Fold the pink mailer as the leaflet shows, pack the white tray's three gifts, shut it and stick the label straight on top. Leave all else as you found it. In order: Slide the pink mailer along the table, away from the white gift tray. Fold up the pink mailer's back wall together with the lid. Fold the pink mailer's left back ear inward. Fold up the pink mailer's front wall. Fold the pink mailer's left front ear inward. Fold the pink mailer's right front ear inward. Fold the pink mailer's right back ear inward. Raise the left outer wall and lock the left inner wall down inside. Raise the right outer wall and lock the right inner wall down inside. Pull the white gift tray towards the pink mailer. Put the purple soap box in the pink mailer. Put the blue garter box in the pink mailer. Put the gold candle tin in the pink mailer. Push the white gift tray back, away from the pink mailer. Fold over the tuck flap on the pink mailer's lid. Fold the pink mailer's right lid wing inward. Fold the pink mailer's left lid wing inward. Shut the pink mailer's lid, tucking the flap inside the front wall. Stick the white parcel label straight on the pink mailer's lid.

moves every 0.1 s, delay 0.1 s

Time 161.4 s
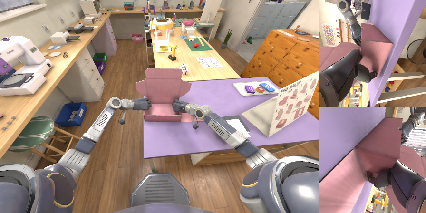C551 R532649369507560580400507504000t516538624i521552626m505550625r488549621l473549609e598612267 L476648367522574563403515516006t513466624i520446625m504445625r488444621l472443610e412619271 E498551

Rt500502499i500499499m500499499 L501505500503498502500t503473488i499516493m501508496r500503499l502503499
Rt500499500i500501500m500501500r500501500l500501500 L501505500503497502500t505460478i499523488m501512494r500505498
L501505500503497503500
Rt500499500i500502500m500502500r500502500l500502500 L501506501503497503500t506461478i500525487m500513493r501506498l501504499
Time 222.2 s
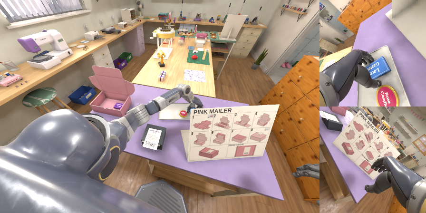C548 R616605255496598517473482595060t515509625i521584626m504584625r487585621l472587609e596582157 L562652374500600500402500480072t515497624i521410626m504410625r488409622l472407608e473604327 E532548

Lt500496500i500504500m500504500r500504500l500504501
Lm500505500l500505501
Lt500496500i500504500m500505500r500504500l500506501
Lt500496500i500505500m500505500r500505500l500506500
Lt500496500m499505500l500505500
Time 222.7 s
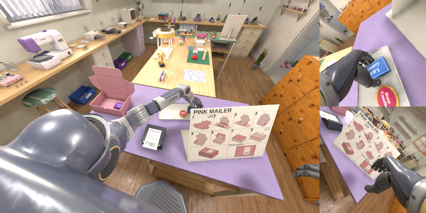C548 R616605256496598517473482595060t515509625i521584626m504584625r487585621l472587609e596582157 L562652374500600500402500480062t515492624i521415626m505416625r488414622l472415609e473604327 E532548

Lt500496500i500505500m499505500r500505500l500504500
Lt500496500i500505500m500505500r500505500l500505500
Lt500496500i500505500m500505500r500505500l500505500
Lt500501500i500505500m501500500r500505500l500504500
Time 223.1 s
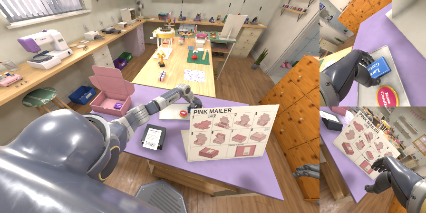C548 R616605256496598517473482595060t515509625i521584626m504584625r487585621l472587609e596582157 L562652374500600500402500480053t515489625i521420626m504421625r488420622l472421609e473604327 E532548

Lt500498500i500501500m501500500r500505500
Lt500493500i500502500m500501500
Lt500487499i500503500m500503500r500501500
Lt500486498i500504499r500501499
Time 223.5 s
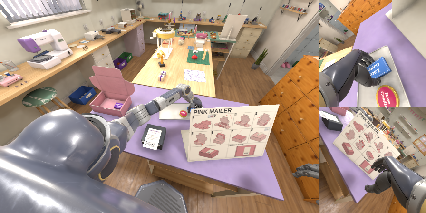C548 R616605256496598517473482595060t515509625i521584626m504584625r487585621l472587609e596582157 L562652374500600500402500480052t516489625i521422626m504422625r487423622l472423609e473604327 E532548

Lt500486498i500507499m500504499r500502499l500502500
Li500508499m500505499l500503500
Lt499488499r500502500
hold
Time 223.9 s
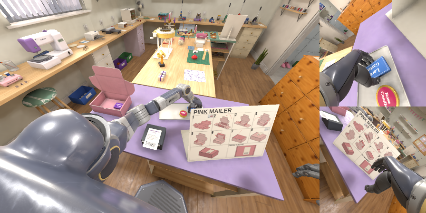C548 R616605256496598517473482595060t515509625i521584626m504584625r487585621l472587609e596582157 L562652374500600500402500480050t516487624i521422625m504422625r487422622l472426609e473604327 E532548

hold
L499498499
L499489499
L498479500
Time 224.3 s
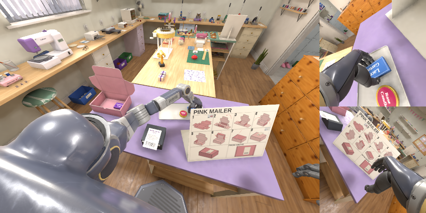C548 R616605255496598517473482595060t515509625i521584626m504584625r487585621l472587609e596582157 L562651374500600500402500480050t515487624i521423625m504422625r487422622l472426609e473603327 E532548

L498475500
L499477500
L499486499
L499494499
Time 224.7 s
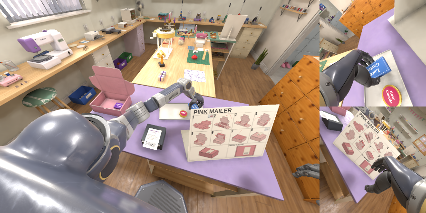C548 R616605255496598517473482595060t515509625i521584626m504584625r487585621l472587609e596582157 L562642374500600500402500480050t515487624i521423625m504422625r487422622l472426609e472601329 E532548

hold
hold
L484483500500495500500e484499503
L468468499500489500500
L458468499500487499500
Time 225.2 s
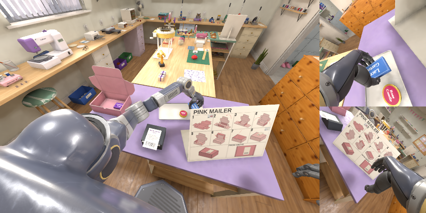C548 R616605255496598517473482595060t515509625i521584626m504584625r487585621l472587609e596582157 L560639374500600500403500477050t515487624i521423625m504422625r487422622l472426609e469601329 E532548

L456476498500488500500
L461486499500491500500
L468494499499494500500
L471498499499495501500
